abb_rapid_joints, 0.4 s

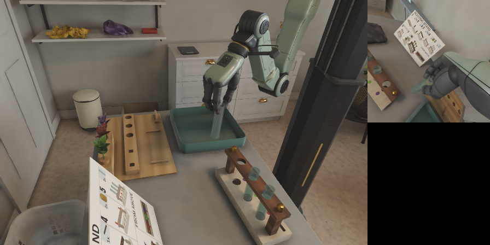R joints -46 6 137 -3 -107 1, 377 322 302, 0 -2 -100, 73 68 -1, 20, tips 19 34 148, 31 74 150, 8 73 149, -13 52 68. Torso joints 767. Base. Camera 459 975 671, 4 -83 -56, -100 -7 3
MoveAbsJ [-46.2,6.4,137.3,-2.8,-107.4,1.4], vmax, fine, tool0;
g_MoveTo 20.2;
Set_thumb [19.3,34.1,148.5];
Set_index [31.1,73.8,150.3];
Set_middle [8.2,73.1,149.0];
Set_ring [-13.3,51.9,67.7];
Set_torso [766.6];
Set_base [0.0,0.0,0.0];

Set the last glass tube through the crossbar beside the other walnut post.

MoveAbsJ [-62.4,4.9,135.9,-12.1,-106.0,12.4], vmax, fine, tool0;
g_MoveTo 5.3;
Set_thumb [22.2,61.7,139.4];
Set_index [28.5,59.4,145.2];
Set_middle [7.4,61.9,144.2];
Set_ring [-13.3,52.0,67.7];
